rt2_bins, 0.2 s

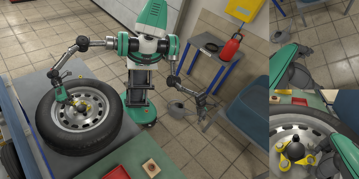R 517 -548 216, -2 41 -91, 100 9 2, 13, tips 15 25 124, 15 61 125, 7 45 62, -11 44 55, -22 42 50. L 618 372 132, 55 -10 -83, 55 -70 45, 96, tips 15 12 123, 21 -106 124, 4 -106 125, -13 -107 122, -28 -104 102. Base. Camera 1251 -294 1185, -66 14 -74, 8 99 11

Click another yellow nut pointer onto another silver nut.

0 128 132 124 128 128 128 255 128 128 128 128 128 128 128 128 128 128 128 128 128 128 128 128 128 128 128 128 128 0 128 128 128 128 128 128 128 128 128 128 128 128 128 128 128 128 128 128
